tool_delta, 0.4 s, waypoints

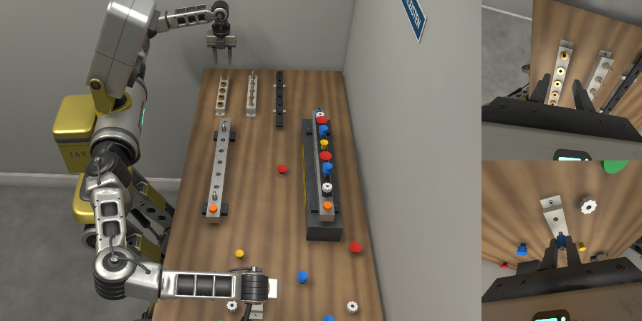R 21 1046 577, 3 88 48, -100 0 7, 16. L -87 982 1535, 0 100 0, 100 0 -6, 44. Base. Camera 1113, -1 71 70, 100 2 0

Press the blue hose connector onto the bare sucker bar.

R369529548500500500484 L500500500500500500500 B500500500
